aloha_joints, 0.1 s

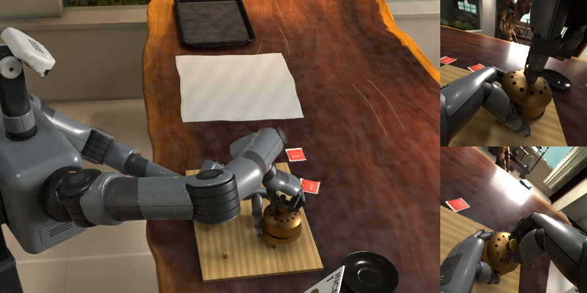R joints 102 80 -109 101 -112 64 -90, 587 -304 920, 1 1 -100, 77 -64 0, 19, tips 12 29 123, 25 65 124, 6 65 124, -13 40 59. L joints 48 -1 -62 67 8 -38 102, 588 -287 836, 0 -73 -68, -100 1 -1, 96, tips 17 14 121, 29 -110 122, 6 -104 126, -17 -100 121. Torso joints 595. Base. Camera -289 -1119 2100, 48 60 -64, 79 -61 3
[0.844, -0.024, -1.090, 1.174, 0.137, -0.672, 1.780, 1.00, 0.017, 0.014, 0.121, 0.029, -0.110, 0.122, 0.006, -0.104, 0.126, -0.017, -0.100, 0.121, 1.773, 1.398, -1.902, 1.770, -1.946, 1.113, -1.579, 0.20, 0.012, 0.029, 0.123, 0.025, 0.065, 0.124, 0.006, 0.065, 0.124, -0.013, 0.040, 0.059, 0.595, 0.000, 0.000, 0.000]

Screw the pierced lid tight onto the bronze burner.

[0.848, -0.031, -1.092, 1.164, 0.142, -0.671, 1.779, 0.93, 0.019, -0.014, 0.127, 0.029, -0.095, 0.127, 0.004, -0.092, 0.127, -0.018, -0.100, 0.121, 1.755, 1.234, -1.874, 1.631, -1.869, 1.405, -1.206, 0.05, 0.021, 0.055, 0.114, 0.024, 0.052, 0.121, 0.006, 0.053, 0.119, -0.013, 0.041, 0.058, 0.595, 0.000, 0.000, 0.000]
